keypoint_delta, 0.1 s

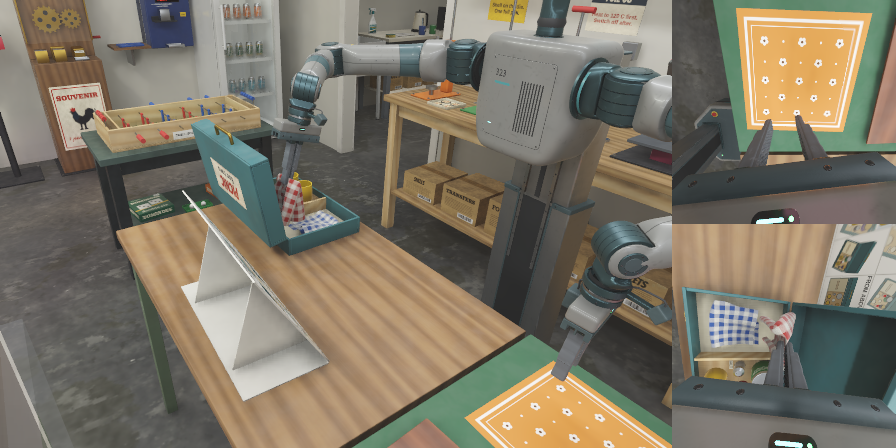R -131 528 1214, -22 97 -15, -80 -26 -54, 3. L 431 623 612, -5 100 7, -73 1 -68, 42. Base. Camera 1526, 1 48 88, 100 -2 0

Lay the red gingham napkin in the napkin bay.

R504565507493499495487494490 L500500500500501500500501500 B500500500
